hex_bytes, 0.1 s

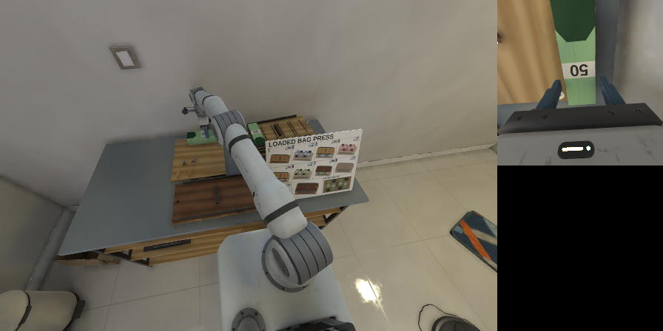R -238 681 753, 0 100 0, -17 0 99, 66. Base. Head -10 53. Camera 755, 0 80 60, 100 0 0

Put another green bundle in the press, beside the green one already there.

80180281F8008008008F4800800800800800
